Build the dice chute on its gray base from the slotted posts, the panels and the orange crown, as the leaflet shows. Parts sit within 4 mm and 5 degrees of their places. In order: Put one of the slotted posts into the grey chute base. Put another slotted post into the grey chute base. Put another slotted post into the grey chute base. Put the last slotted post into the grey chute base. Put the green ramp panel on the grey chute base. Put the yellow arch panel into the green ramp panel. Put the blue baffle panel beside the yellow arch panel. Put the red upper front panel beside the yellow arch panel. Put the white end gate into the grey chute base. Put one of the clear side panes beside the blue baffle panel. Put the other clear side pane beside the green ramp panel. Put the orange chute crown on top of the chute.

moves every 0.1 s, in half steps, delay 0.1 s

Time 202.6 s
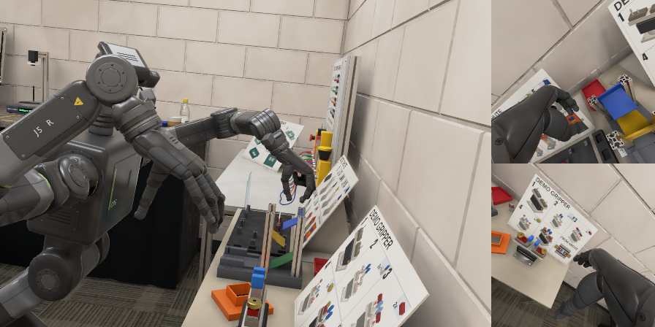C511 R480555415500600500599500490096t515488623i521606624m504606625r487607622l472604602e399556398 L544584559503600500401503511020t515471624i523436625m506436625r490460566l479460560e487544632

L490552612501502503500e446536588
L490552612501502503500
L489550609
L488552611499500502500
L490552612499500502500
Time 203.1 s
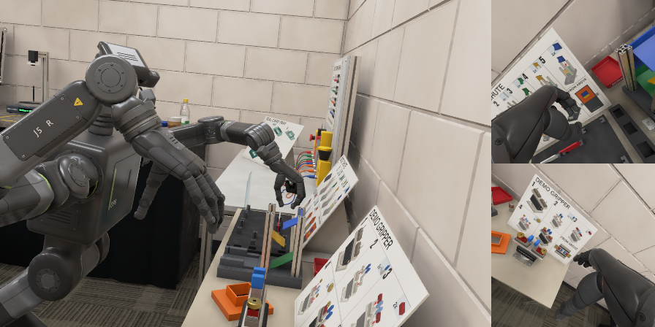C511 R480555415500600500599500490096t515488623i521606624m504606625r487607622l472604602e400557398 L542596583501600500401501512020t515471624i523436625m506436625r490460566l479460560e473554652

L491552610
L494552593499500502500
L495552572
L495548546
L497536521
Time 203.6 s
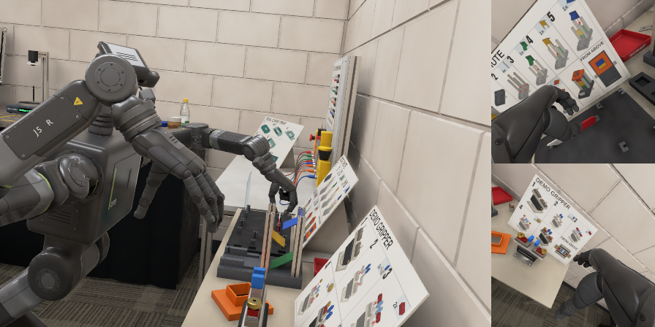C511 R480555415500600500599500490096t515488623i521606624m504606625r487607622l472604602e400556398 L540609603500600500401500512020t515471624i523436625m506436625r490460566l479460560e459562662

L499524506
hold
L500504500
hold
hold
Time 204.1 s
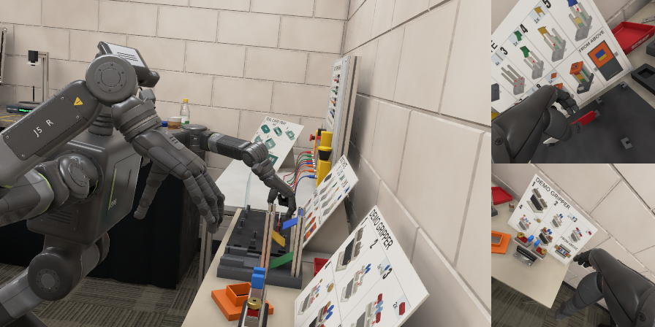C511 R480555415500600500599500490096t515488623i521606624m504606625r487607622l472604602e400556398 L541612604500600500401500512020t515471624i523436625m506436625r490460566l479460560e459563662

hold
hold
hold
L500498500
L501498498
Le503494499
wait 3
L499506502
